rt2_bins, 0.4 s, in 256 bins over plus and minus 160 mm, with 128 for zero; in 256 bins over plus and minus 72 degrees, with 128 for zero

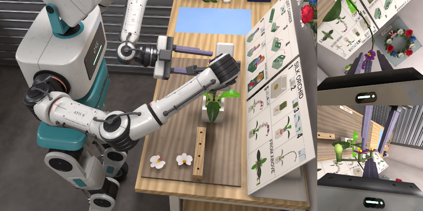R 569 -32 358, 0 76 -65, 0 65 76, 0. L 523 -29 357, 97 12 -19, 0 83 55, 52. Base. Camera 549 -896 1149, -15 64 -75, 99 16 -6

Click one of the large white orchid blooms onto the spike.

0 131 128 128 128 128 128 255 123 128 128 128 128 128 151 128 128 128
